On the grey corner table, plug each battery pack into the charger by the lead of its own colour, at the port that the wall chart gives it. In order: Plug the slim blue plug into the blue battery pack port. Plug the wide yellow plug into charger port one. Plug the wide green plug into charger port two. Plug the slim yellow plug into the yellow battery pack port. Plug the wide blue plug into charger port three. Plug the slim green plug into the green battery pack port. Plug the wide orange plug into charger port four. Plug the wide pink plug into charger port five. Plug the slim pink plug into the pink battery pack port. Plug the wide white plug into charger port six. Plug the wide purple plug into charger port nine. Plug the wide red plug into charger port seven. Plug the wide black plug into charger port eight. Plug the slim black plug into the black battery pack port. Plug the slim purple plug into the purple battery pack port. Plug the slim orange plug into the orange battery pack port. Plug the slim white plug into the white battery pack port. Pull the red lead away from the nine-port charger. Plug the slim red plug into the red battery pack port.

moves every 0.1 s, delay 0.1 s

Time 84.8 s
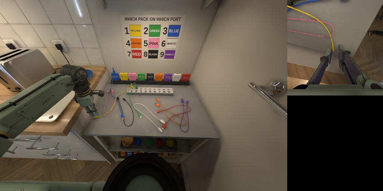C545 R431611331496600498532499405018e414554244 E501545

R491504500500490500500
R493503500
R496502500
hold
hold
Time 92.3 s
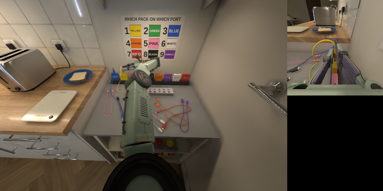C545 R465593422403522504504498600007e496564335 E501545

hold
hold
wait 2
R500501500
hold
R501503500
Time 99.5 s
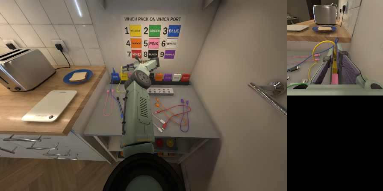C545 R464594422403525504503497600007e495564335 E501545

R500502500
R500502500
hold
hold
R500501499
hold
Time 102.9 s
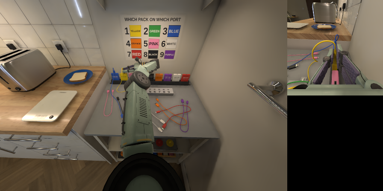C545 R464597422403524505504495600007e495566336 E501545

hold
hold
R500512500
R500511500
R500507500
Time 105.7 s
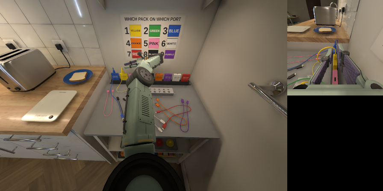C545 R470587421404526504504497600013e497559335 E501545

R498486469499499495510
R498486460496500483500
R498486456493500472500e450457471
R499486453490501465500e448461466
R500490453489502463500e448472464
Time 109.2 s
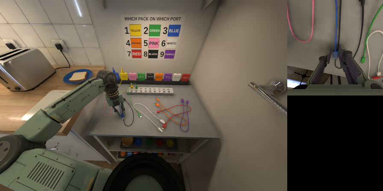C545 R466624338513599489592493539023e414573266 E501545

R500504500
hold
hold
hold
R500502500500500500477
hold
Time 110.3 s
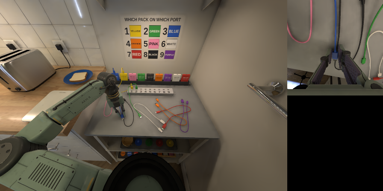C545 R467625338513599490592492539017e414575266 E501545

hold
R499497500499499501500
R499491500499498501500
R501478501502495501500
R503468503507490502500e499481491
R507465509516484506500
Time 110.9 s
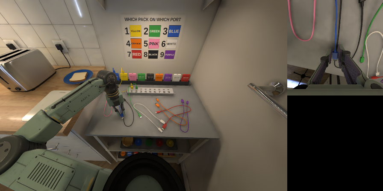C545 R467619338512599492590492543017e414571265 E501545

R513467517524478510500
R519472525528476514500
R523478530527477517500
R526485534525482520500
R528488539524486523500
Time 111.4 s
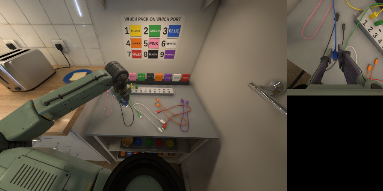C545 R474605347489595530573487568017e416558267 E501545

R528492541523495523500e538472564
R529495543522503524500e538488563
R528498544522512524500
R526499545522518523500
R522503544523523522500e515512525
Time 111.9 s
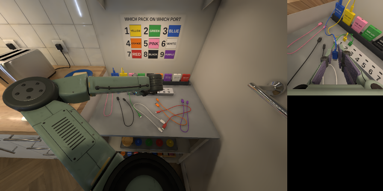C545 R488601368455564562574488566017e434545296 E501545

R518508541523524520500e505521517
R514515537523524517500
R510518531520521514500
R504517519513516509500
R501515510507512504500
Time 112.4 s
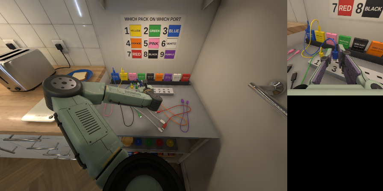C545 R498607390474516595596497527017e438553306 E501545

R499510503502507502500
R498507501500504501500
hold
R499502500
R500501500500500500500
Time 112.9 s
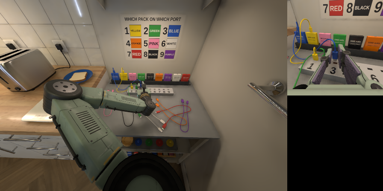C545 R498610391483513598599499517017e436554304 E501545

hold
hold
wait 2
R500503500500503499500
R500506500501505499500
R499506499
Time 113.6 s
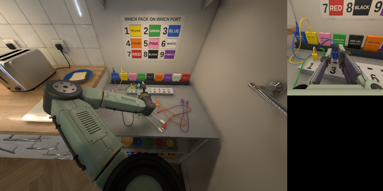C545 R498611391486513598599498515017e435555303 E501545

R499505500
R500506500
R500507500
R500509500
R500511500
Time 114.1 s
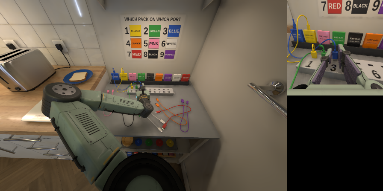C545 R498614391488511599599498513017e435557303 E501545

R500513500
R500515500
hold
R499511501
R499511501496500499500
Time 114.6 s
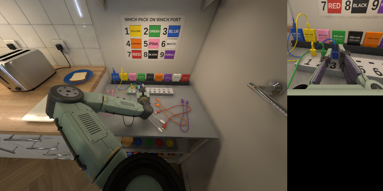C545 R498616391488509599599498513017e435560305 E501545

hold
R499507501
R499503501
R500500500
R500499500
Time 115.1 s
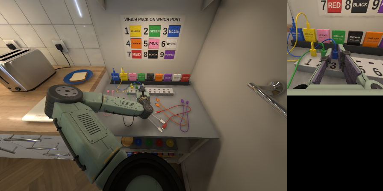C545 R498615391488511599599498512017e435559304 E501545

R499498500
hold
hold
R500499500501500500510
R500499500501500500505
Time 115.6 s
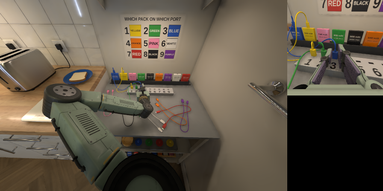C545 R498615391488513598599497512017e434558303 E501545

hold
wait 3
R500500500
R500500499
R500500495
R501498489
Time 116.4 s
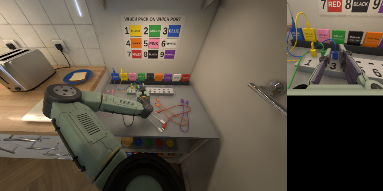C545 R498615391488512599599497512022e434558303 E501545

R501490480499500500500e499488493
R500480474497499500497e494479485
R499467472489499496500e484475466
R497459472480499493500e475475448
R497465469473498490500e476483447
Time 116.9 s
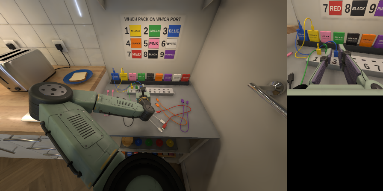C545 R497605379488523597599495514019e428548290 E501545

R498476466470498490500e480494456
R499488460469497489500e484509470
R499496452467496488500e487511477
R499505448465495489500e493503485
R499512449463495490500
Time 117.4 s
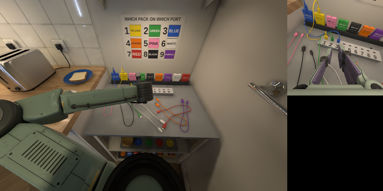C545 R496596361491566574597487523019e421549275 E501545

R499519453461493490500
R500527457460492491500
R500528468465493493500e505508519
R500524479471494495500e506507520
R500518489478495497500e505506518
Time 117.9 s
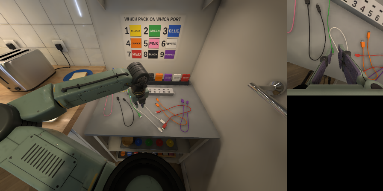C545 R496608338500599514591494541019e422551279 E501545

R500513495486497498500e505505514
R500509498493499499500
R500505500
hold
hold
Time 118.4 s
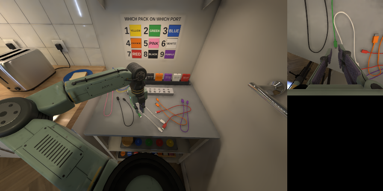C545 R496613336502600496589499545019e423553283 E501545

hold
R500508500500497500500
R500515501500494500500
R500519501499493500500
R500518502500494500500
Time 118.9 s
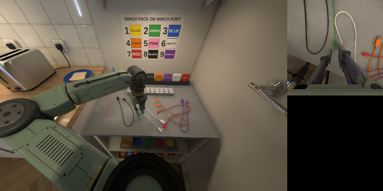C545 R496617336503600496587499550019e423554283 E501545

R500516501
R500513500e500503501
R501511500500500500500
R500509500
R500506500
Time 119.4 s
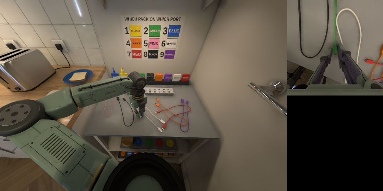C545 R496624336503600496584500553019e422558284 E501545

R499503501
R498503503
R496502506
R494502509
R494503509
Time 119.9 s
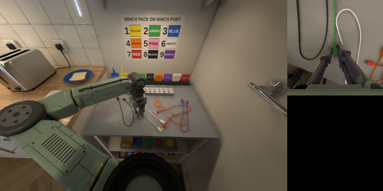C545 R495625338503600497585499553019e422558284 E501545

R496503506
hold
hold
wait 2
R498503501500499501482
hold
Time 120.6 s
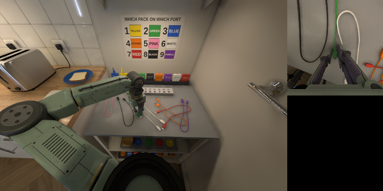C545 R494625339503600497585499553018e422559285 E501545

hold
R500501500499500500500
hold
hold
hold
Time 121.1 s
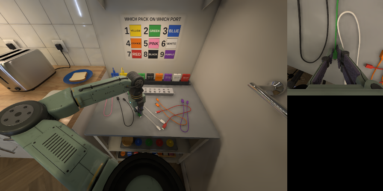C545 R494625340503600497584500554012e422559285 E501545

hold
R500496500
R500488500
R500474500500498500500e502486497
R500461501502496500500e503477493
R500450506508492501500e502472487
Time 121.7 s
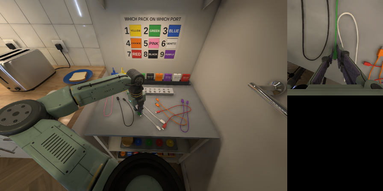C545 R494618339503600497583500555012e423554283 E501545

R500445513516489502500
R500448525523487505500e502483492
R501455535527485508500e508485504
R501463545528485512500e514488520
R501469552528487516500e521490533
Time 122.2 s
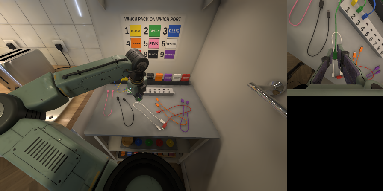C545 R494593351492595530571484569012e426543282 E501545

R501477557527491519500e525492539
R502485559525497520500e526497539
R502491561524504522500e523504535
R503496561523510522500e516514529
R503499559523517521500e506520518
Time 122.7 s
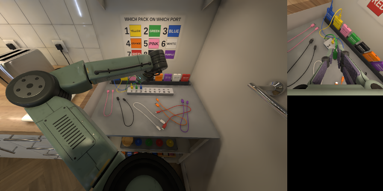C545 R494584377464570562571478567012e436543298 E501545

R503499558523522521500
R503502555524525520500
R504507552525527519500
R504514544525527516500
R504518536523525514500
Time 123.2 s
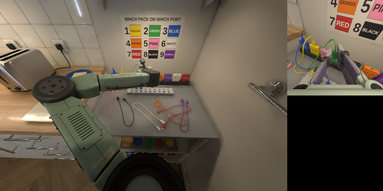C545 R496585406474526593595487530012e436551303 E501545

R503519522516520509500
R502516510509513505500
R501511503504508502500
R501507500501505501500
hold
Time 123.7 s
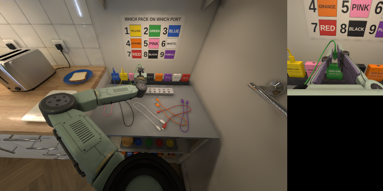C545 R497592417502500600600497498012e430566299 E501545

hold
R500501500
hold
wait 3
R500502502
R500505503
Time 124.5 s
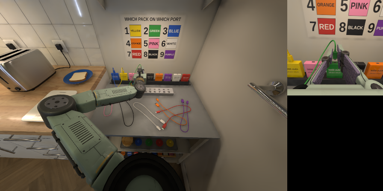C545 R497593416503500600600498497012e429567299 E501545

R500505502
R500504501
R500503500
R501504500
R500505500
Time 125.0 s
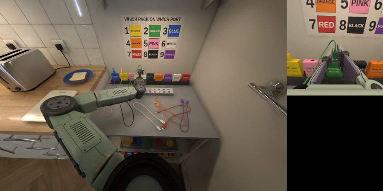C545 R497595417503500600600498497012e430569300 E501545

R500506500
R499507500
R500508500
R500511500
R500514500
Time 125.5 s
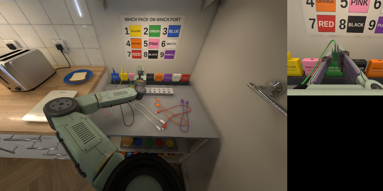C545 R498596417503498600600498497012e430571300 E501545

R500515501
hold
R499515501
hold
R499511501
R500507501
R500505501
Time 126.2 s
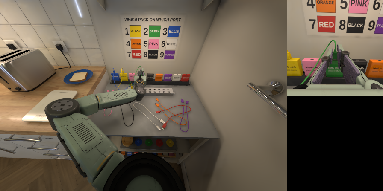C545 R497596418503497600600498497012e430572301 E501545

R500503500
hold
hold
hold
R500500500
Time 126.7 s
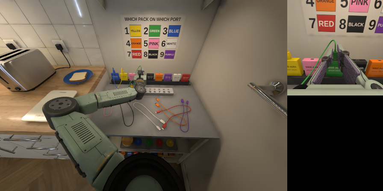C545 R498596417503499600600498497012e430570300 E501545

R499498501
R499497501
R499496501
hold
hold
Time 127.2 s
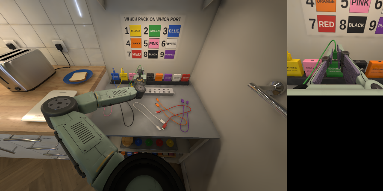C545 R497595417503500600600498497012e430569300 E501545

hold
hold
R501500501
R501501501
R500503500
R499505500
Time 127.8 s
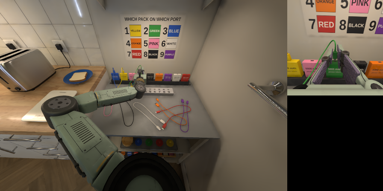C545 R498595418503500600600498497012e430569300 E501545

R500506500e500500500
R500508500
R500509500
R500512500
R500515500
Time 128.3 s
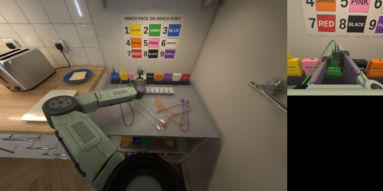C545 R497595418503498600600498497012e430570301 E501545

R500516501
hold
hold
R500515501
R500511501
R500507501
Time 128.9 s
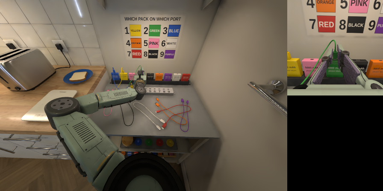C545 R497596418503496600600498497012e430571301 E501545

R500505501
R500504500
R500504500
hold
hold
R500501500
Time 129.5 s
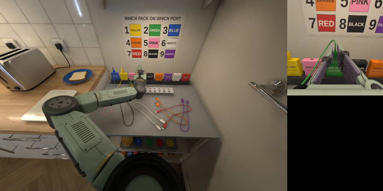C545 R497595418503499600600498497012e430569300 E501545

R501499500
R501498500
hold
hold
hold
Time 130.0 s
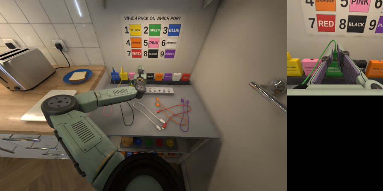C545 R498595418503500600600498497012e430568300 E501545

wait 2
R499501500
R499502500
R499503500
R500505500
R500506500
R500507500
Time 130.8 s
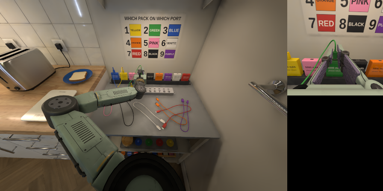C545 R498595418503499600600498497012e430569300 E501545

R500509500
hold
hold
hold
R500509500
R500511500
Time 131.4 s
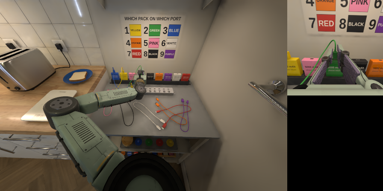C545 R498596418503498600600498497012e430570301 E501545

R500513500
R500514500
R500514500
hold
R500512500
R500511500
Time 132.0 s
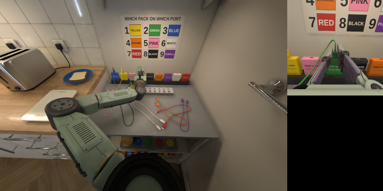C545 R498597418503497600600498497012e430572301 E501545

R500507500
R500503500
R500500500
R500499500
hold
hold
